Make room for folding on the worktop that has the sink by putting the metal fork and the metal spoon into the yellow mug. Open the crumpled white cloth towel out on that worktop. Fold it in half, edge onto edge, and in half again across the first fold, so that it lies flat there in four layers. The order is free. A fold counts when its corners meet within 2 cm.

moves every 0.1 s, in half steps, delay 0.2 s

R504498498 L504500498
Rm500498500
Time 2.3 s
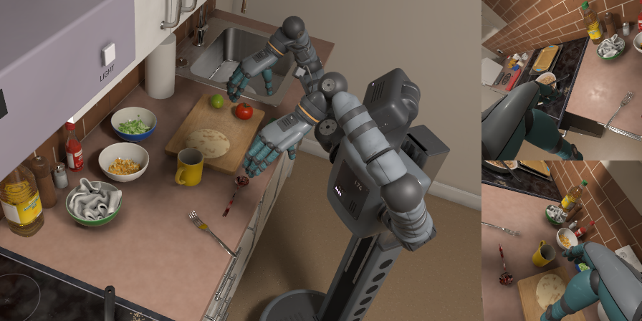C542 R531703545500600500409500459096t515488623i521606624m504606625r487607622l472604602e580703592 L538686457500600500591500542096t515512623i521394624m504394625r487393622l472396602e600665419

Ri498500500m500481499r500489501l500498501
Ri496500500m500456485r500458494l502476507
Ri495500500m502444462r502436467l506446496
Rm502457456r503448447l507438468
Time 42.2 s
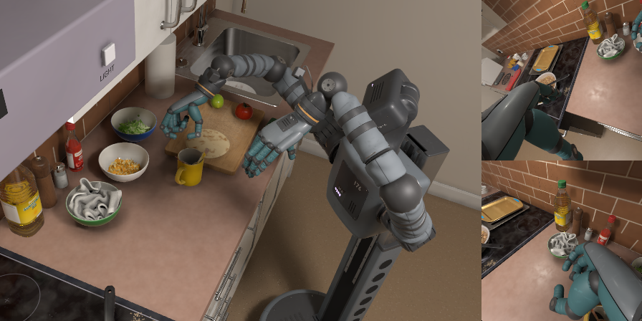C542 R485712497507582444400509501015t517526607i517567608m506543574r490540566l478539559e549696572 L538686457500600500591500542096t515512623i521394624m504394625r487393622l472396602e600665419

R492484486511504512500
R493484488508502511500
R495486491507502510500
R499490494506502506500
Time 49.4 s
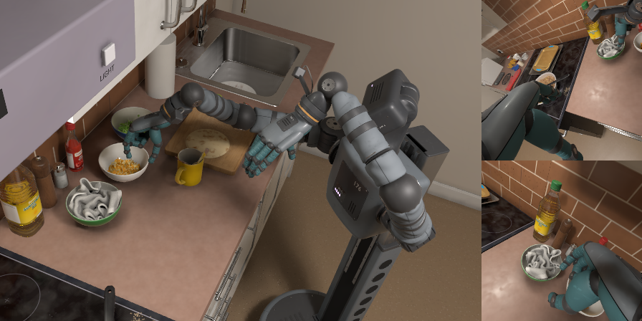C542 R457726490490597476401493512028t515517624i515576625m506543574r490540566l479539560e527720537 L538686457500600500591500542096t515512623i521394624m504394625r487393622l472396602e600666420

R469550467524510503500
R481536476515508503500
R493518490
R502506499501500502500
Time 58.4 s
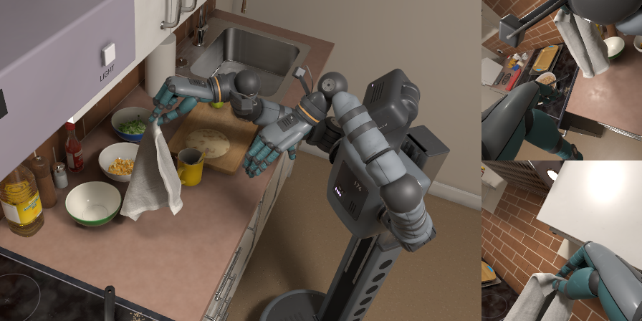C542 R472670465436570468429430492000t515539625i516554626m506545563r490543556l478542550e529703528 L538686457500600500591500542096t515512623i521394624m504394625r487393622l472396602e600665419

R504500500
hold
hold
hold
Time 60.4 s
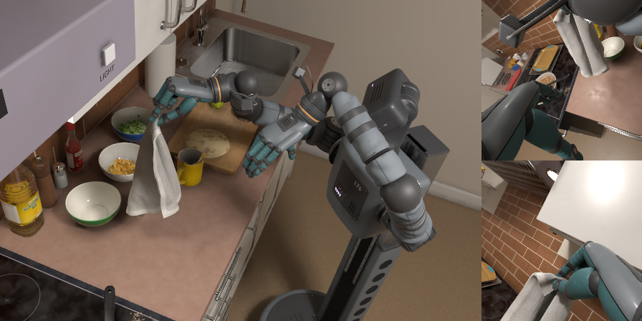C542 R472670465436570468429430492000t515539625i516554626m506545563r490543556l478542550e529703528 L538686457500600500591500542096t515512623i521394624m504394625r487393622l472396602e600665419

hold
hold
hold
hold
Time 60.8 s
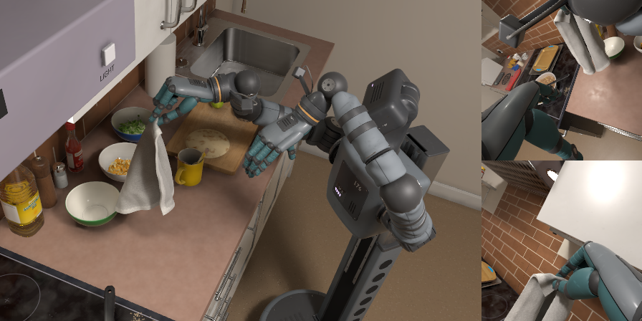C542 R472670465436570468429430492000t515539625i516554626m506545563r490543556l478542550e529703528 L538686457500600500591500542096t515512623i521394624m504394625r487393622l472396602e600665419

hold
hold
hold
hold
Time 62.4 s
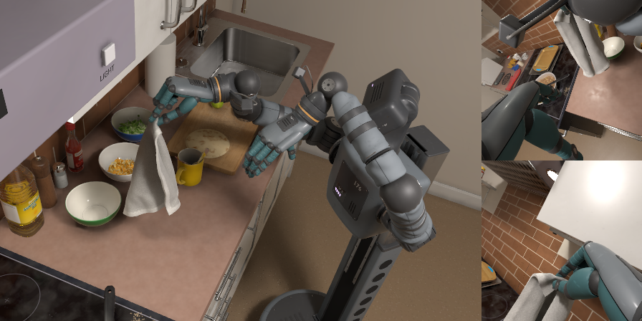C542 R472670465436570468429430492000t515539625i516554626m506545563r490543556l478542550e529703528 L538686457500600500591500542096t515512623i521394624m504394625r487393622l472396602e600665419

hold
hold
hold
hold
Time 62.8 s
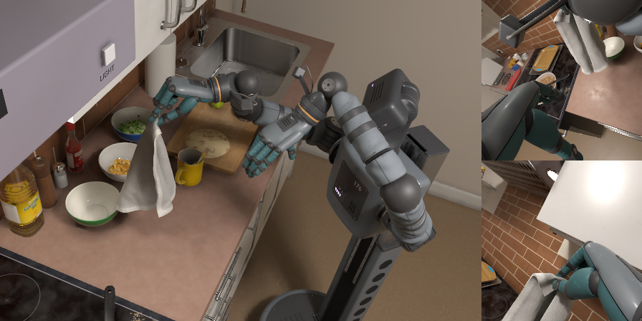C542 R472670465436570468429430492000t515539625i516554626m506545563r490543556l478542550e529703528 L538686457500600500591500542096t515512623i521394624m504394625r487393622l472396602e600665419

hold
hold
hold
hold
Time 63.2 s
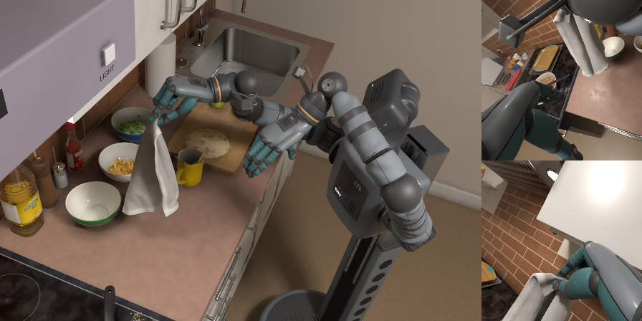C542 R472670465436570468429430492000t515539625i516554626m506545563r490543556l478542550e529703528 L538686457500600500591500542096t515512623i521394624m504394625r487393622l472396602e600665419

hold
hold
hold
hold
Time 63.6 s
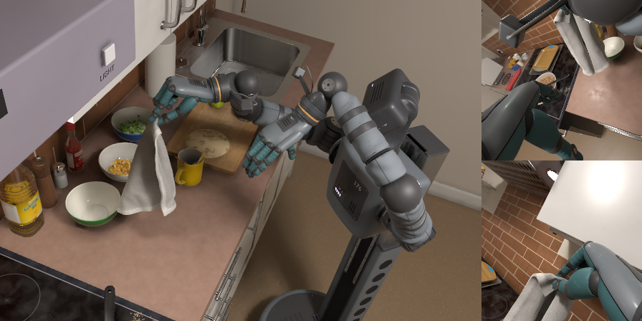C542 R472670465436570468429430492000t515539625i516554626m506545563r490543556l478542550e529703528 L538686457500600500591500542096t515512623i521394624m504394625r487393622l472396602e600665419

hold
hold
hold
hold
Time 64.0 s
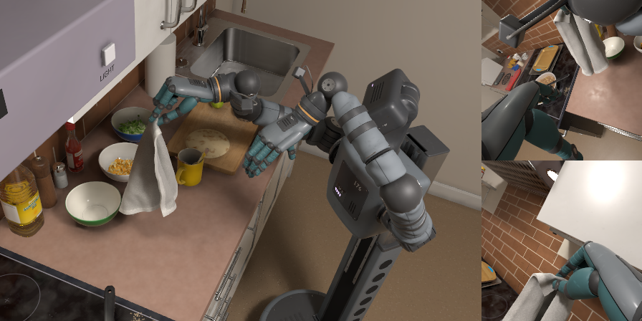C542 R472670465436570468429430492000t515539625i516554626m506545563r490543556l478542550e529703528 L538686457500600500591500542096t515512623i521394624m504394625r487393622l472396602e600665419

hold
hold
hold
hold
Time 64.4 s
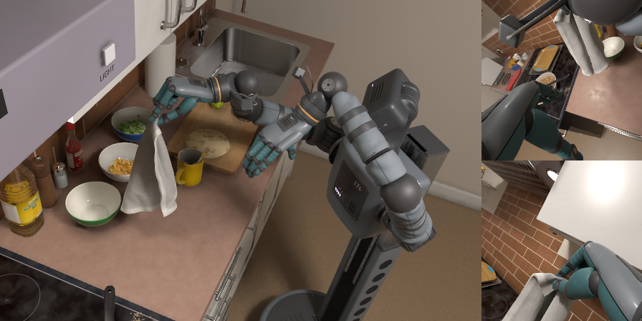C542 R472670465436570468429430492000t515539625i516554626m506545563r490543556l478542550e529703528 L538686457500600500591500542096t515512623i521394624m504394625r487393622l472396602e600665419

hold
hold
hold
hold
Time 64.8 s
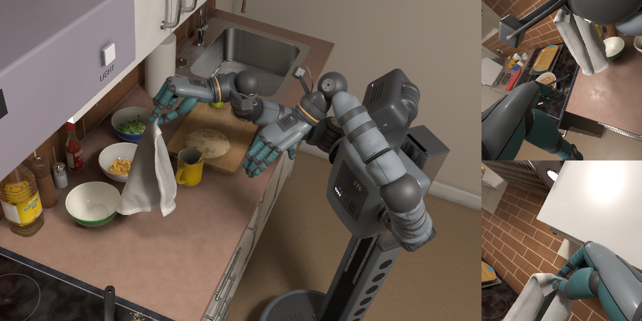C542 R472670465436570468429430492000t515539625i516554626m506545563r490543556l478542550e529703528 L538686457500600500591500542096t515512623i521394624m504394625r487393622l472396602e600665419

hold
hold
hold
hold
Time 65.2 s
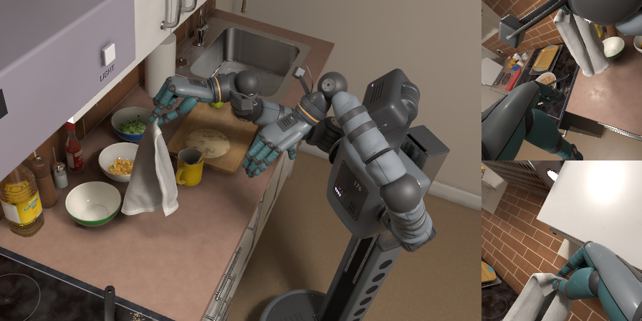C542 R472670465436570468429430492000t515539625i516554626m506545563r490543556l478542550e529703528 L538686457500600500591500542096t515512623i521394624m504394625r487393622l472396602e600665419

hold
hold
hold
hold
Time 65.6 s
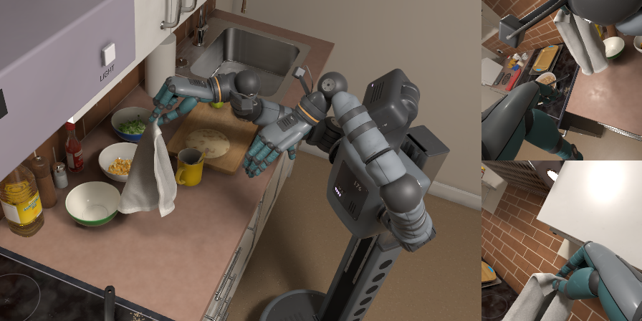C542 R472670465436570468429430492000t515539625i516554626m506545563r490543556l478542550e529703528 L538686457500600500591500542096t515512623i521394624m504394625r487393622l472396602e600665419

hold
hold
hold
hold
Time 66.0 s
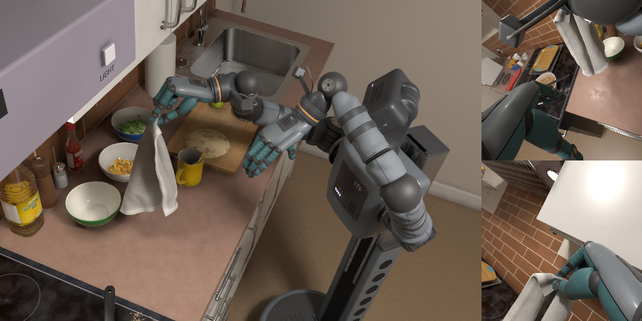C542 R472670465436570468429430492000t515539625i516554626m506545563r490543556l478542550e529703528 L538686457500600500591500542096t515512623i521394624m504394625r487393622l472396602e600665419

hold
hold
hold
hold
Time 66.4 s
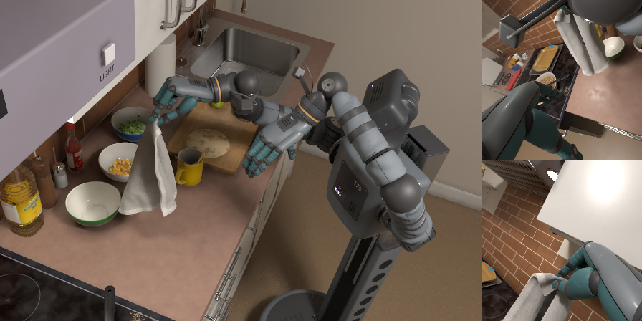C542 R472670465436570468429430492000t515539625i516554626m506545563r490543556l478542550e529703528 L538686457500600500591500542096t515512623i521394624m504394625r487393622l472396602e600665419

hold
hold
hold
hold
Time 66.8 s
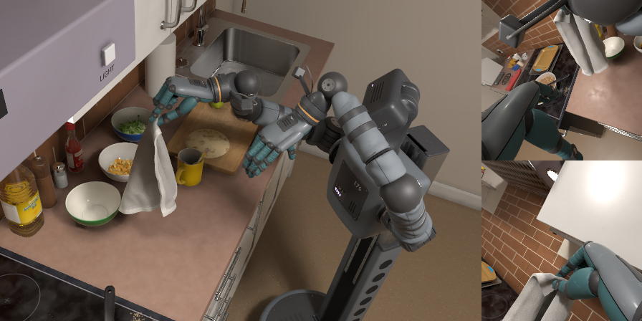C542 R472670465436570468429430492000t515539625i516554626m506545563r490543556l478542550e529703528 L538686457500600500591500542096t515512623i521394624m504394625r487393622l472396602e600665419

hold
hold
Li499500500m500507500r500502500
Li497500500m500533494r500520501l501508504
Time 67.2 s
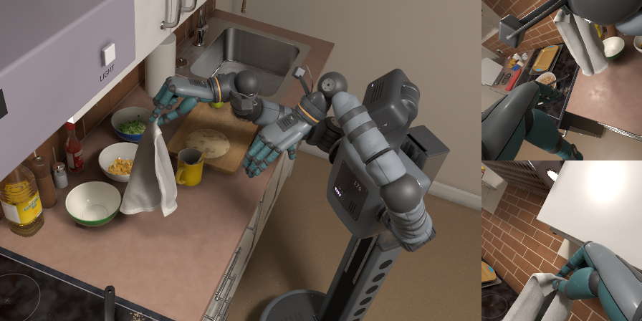C542 R472670465436570468429430492000t515539625i516554626m506545563r490543556l478542550e529703528 L538686457500600500591500542096t515512623i521394624m504394625r487393622l472396602e600665419

Li495500500m501556473r501552487l503537506
Li495500500m502552456r502563458l507561486
Lm502529460r502544447l507556457
Lm501509477r502516459l505528452
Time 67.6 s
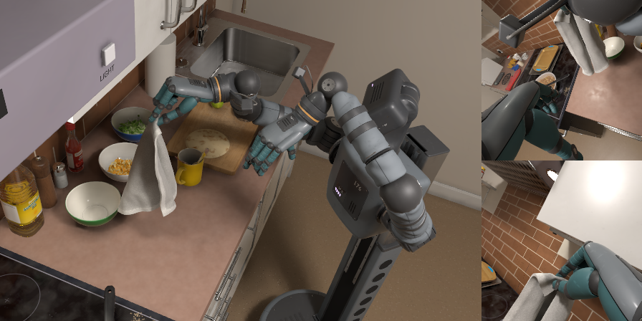C542 R472670465436570468429430492000t515539625i516554626m506545563r490543556l478542550e529703528 L538686457500600500591500542080t515512623i517395624m505439611r488430617l473419609e600665419

Lm501503491r501502485l501504470
Lm500501494l500499493
Lr500500498l500500498
Li500502501r500499496
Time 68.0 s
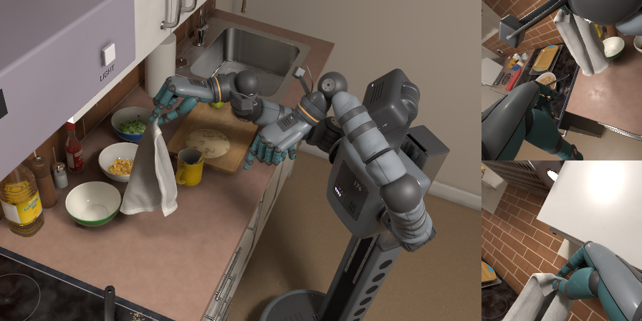C542 R472670465436570468429430492000t515539625i516554626m506545563r490543556l478542550e529703528 L538686457500600500591500542071t515512623i515395624m506457578r490460569l479461561e600665419

R505498497500494500500 L500506496505500502500t500494502i500512502
R508498494500488500500 L492514489515500503500t500489501i500517501
R510500490500482500500 L484522479525500505500t500489501
R511500487500478500500 L480530475531500504500t500488500i500510500
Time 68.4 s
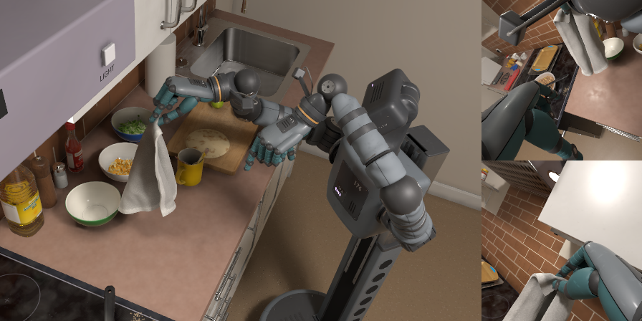C542 R472670465437570466429430490000t515539625i516554626m506545563r490543556l478542550e529703529 L537687456499600503591499542065t515510624i515402626m506457574r490460566l479461560e600666418

R513498486500476500500 L477534474534498504500t500489500i500506500
R514498488500476500500 L477534474537498505500t500488500i500506500
R512498489501476502500 L477534474537500505500t500489500i500505500
R512498489499476503500 L477534474535500506500t500497500i500504500
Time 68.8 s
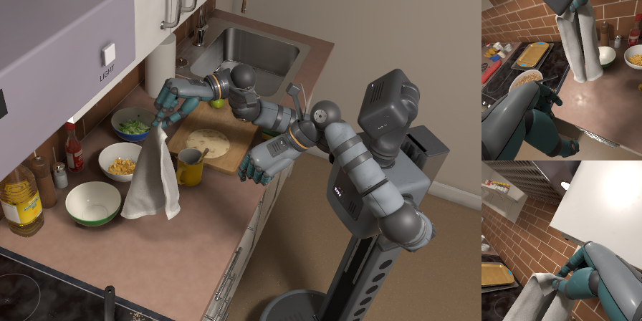C542 R475670462444570456431431478000t515539625i516554626m506545563r490543556l478542550e528705531 L531694452496596527591492541043t515495625i515416625m506457574r490460566l479461560e599673407

R512498489498476501500 L477536474535498506500t500497500
R512498489500476500500e500502504 L474536473535498506500t500498500i500504500l500500499
R511498487500476500500 L475536475535498506500t501488499i501513499m500500498r500500498l500499498
R511498487500476500500 L478536476535500506500t500501500i500501500m500499500r499500500l500499500e511554465
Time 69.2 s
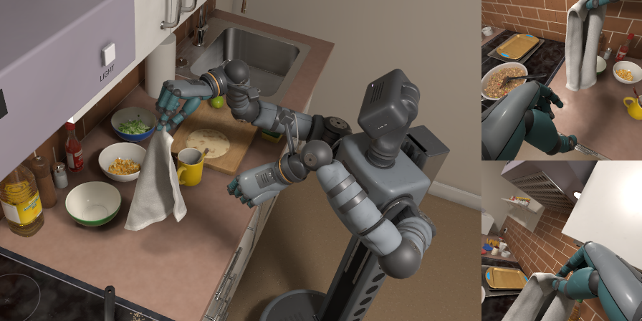C542 R477670459452569446437430466000t515539625i516554626m506545563r490543556l478542550e528707532 L525701447492585553591485539034t515488625i515420625m506457574r490460566l479461560e600685395

R511500487500474500500 L475536475537500505500t500501500i500497500m500500501r500500501
R511500487500476500500 L475538475537498505500r500500501
R510500490500478500500 L476538477535498506500
R510498490500480500500 L476538477535498506500
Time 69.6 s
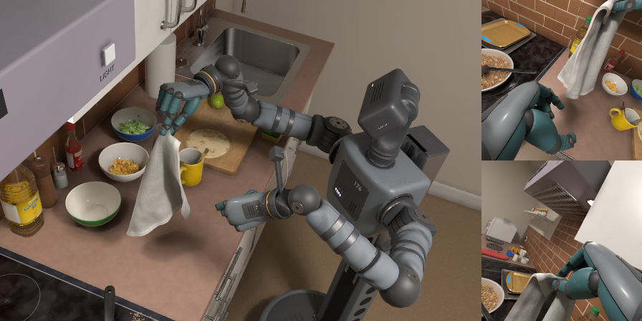C542 R479670455463570438445430454000t516539625i516554626m506545563r490543556l478542550e528707532 L519709442488566574592478534031t515485624i515423625m506456574r490460566l478460560e603698387

R509498495500486500500 L474538477535498506500
L475538479535500506500
L475536479537500505500
L475538479537498505500
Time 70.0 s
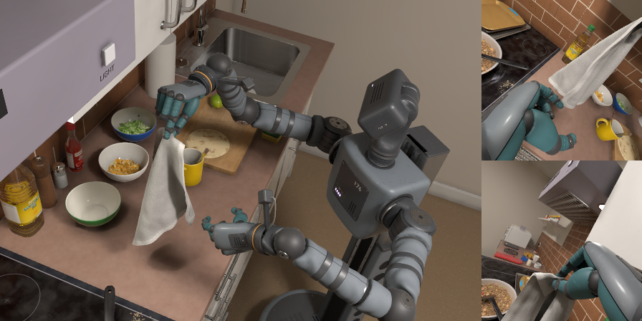C542 R481670453471570434451431448000t516539625i516554626m506545563r490543556l478542550e528707531 L513717437485543589592474528032t515486624i515421625m506457575r490460566l478460560e604711383

L474538482535498506500
L474538482535500506500
L475538479535500506500
L476540481534498504500
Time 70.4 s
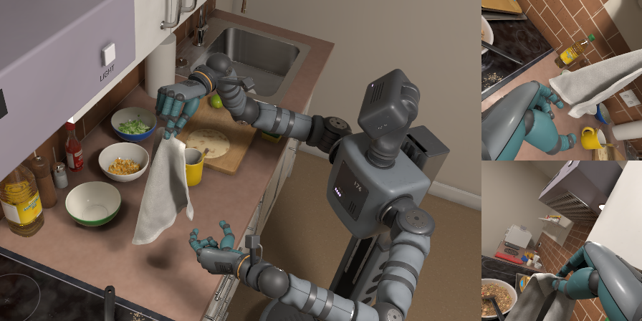C542 R481670453471570434451431448000t516539625i516554626m506545563r490543556l478542550e528707531 L506724433483516597593471521032t515486624i515421625m506457575r490460566l478460560e603725383

L478536485531498504500
L483528489527500504500
L490516494517500502500
L499506498
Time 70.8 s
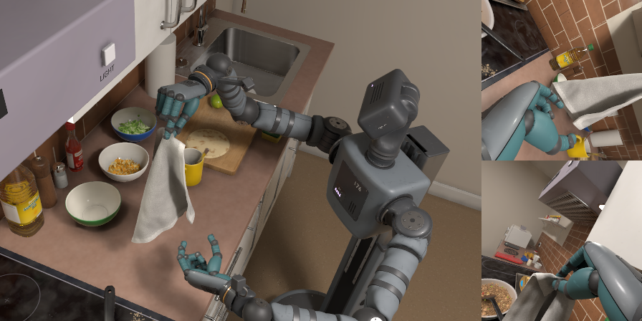C542 R481670453471570434451431448000t516539625i516554626m506545563r490543556l478542550e528707531 L500732428483490598594470514032t515486624i515421625m506457575r490460566l478460560e600739387

hold
hold
hold
hold
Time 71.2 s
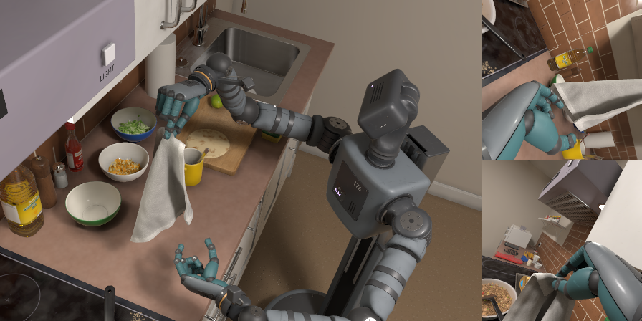C542 R481670453471570434451431448000t516539625i516554626m506545563r490543556l478542550e528707531 L499733428483485597595470512032t515486624i515421625m506457575r490460566l478460560e598742390

R502500499
R500500500 L504496503
hold
L504496503
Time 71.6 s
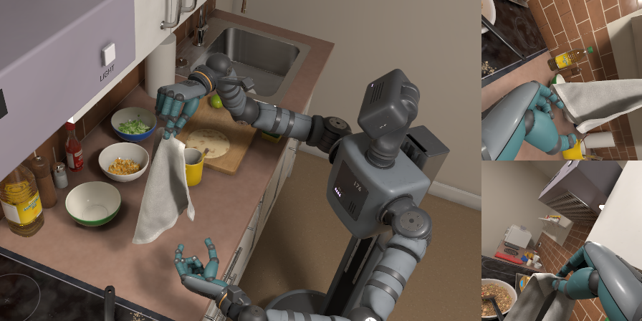C542 R480670453471570434451431448000t516539625i516554626m506545563r490543556l478542550e528707530 L499733428483485597595470512032t515486624i515421625m506457575r490460566l478460560e598742390

L504498503
hold
hold
hold
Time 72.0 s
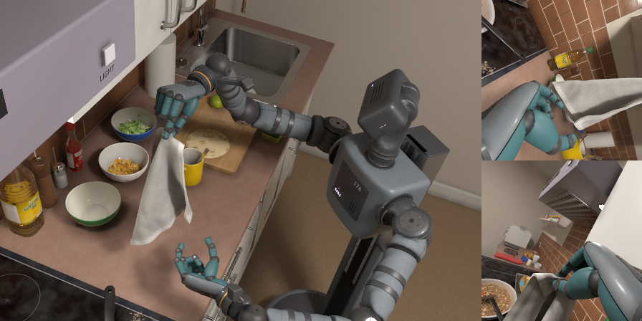C542 R480670453471570434451431448000t516539625i516554626m506545563r490543556l478542550e528707530 L500732428483486597595470512032t515486624i515421625m506457575r490460566l478460560e598742389

hold
hold
hold
hold
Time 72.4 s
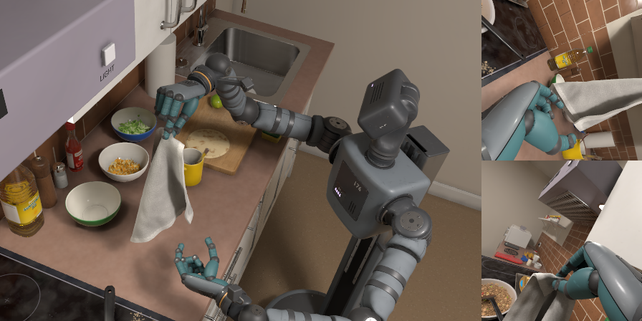C542 R480670453471570434451431448000t516539625i516554626m506545563r490543556l478542550e528707530 L500733428483486597595470512032t515486624i515421625m506457575r490460566l478460560e598742389

hold
hold
hold
hold
